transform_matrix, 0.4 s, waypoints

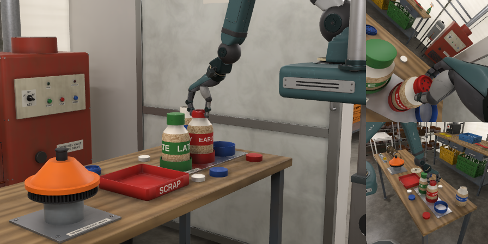R 547 0 173, 0 0 -100, 100 -3 0, 49, tips 16 12 124, 20 76 125, 4 76 125. Camera -489 1267 430, 65 -74 -17, -75 -66 0
matrix: 0.029 1.000 0.003 0.547 1.000 -0.029 -0.001 0.000 -0.001 0.003 -1.000 0.173; gripper: 0.049; thumb: 0.016 0.012 0.124; index: 0.020 0.076 0.125; middle: 0.004 0.076 0.125

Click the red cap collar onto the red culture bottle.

matrix: 0.029 1.000 -0.001 0.547 1.000 -0.029 -0.001 0.001 -0.001 -0.001 -1.000 0.168; gripper: 0.035; thumb: 0.017 0.027 0.123; index: 0.020 0.067 0.124; middle: 0.004 0.071 0.124
